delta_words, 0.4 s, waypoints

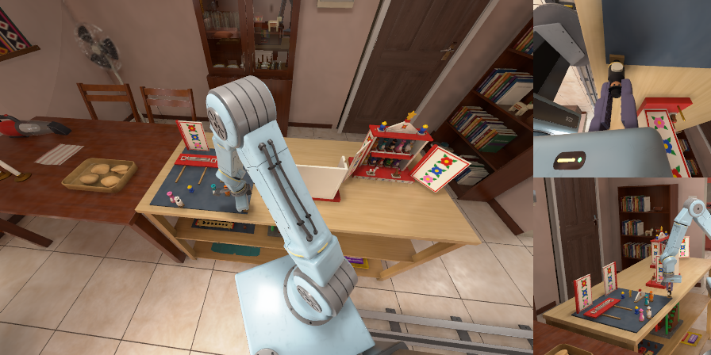R -92 643 421, 16 99 4, -20 -1 98, 13. Base. Head -19 49. Camera 710, 0 76 66, 100 0 0

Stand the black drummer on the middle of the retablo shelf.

R right 54 up 139 away 26 cw 23 tipleft 7 close 13 B500500500
